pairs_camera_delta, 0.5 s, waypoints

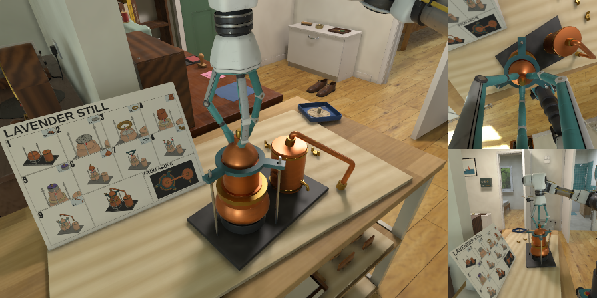R 31 -21 562, 7 81 59, 94 13 -30, 17, tips 0 -15 199, 13 7 198, -13 7 198. Base. Camera 1329, -7 -81 -58

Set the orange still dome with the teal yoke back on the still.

position x=+0 y=-11 z=-8 grip=+6 thumb thumb_x=+0 thumb_y=-3 thumb_z=+0 index index_x=+2 index_y=+2 index_z=+0 middle middle_x=-3 middle_y=+1 middle_z=+0 | base forward=+0 left=+0 turn_left=+0.0
